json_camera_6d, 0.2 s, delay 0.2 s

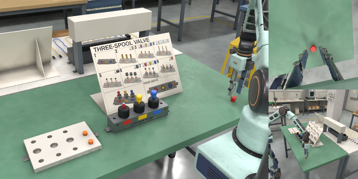R 473 5 1277, -2 87 50, 86 -24 45, 44. Base. Camera 695, 2 -86 -50
{"arm": {"position": [0.473, 0.005, 1.277], "rotation": [-0.514, -0.439, 0.736, 0.857, -0.242, 0.454], "gripper": 0.044}, "base": [0.000, 0.000, 0.000]}

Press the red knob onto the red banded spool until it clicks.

{"arm": {"position": [0.472, 0.014, 1.283], "rotation": [-0.514, -0.445, 0.733, 0.857, -0.243, 0.454], "gripper": 0.044}, "base": [0.000, 0.000, 0.000]}
